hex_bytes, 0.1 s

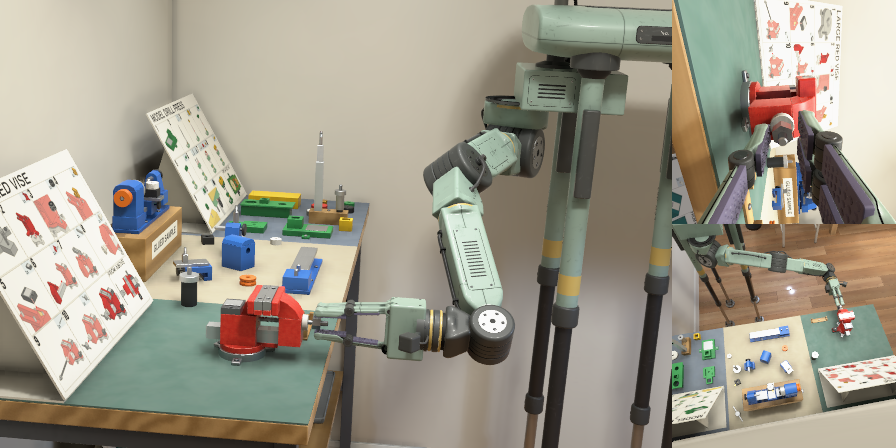R 9 496 1375, -100 0 9, 1 -100 7, 25. Base. Camera 1355, 1 24 97, 100 -4 0

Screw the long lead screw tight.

8008008007FC80F57BCB1800800800
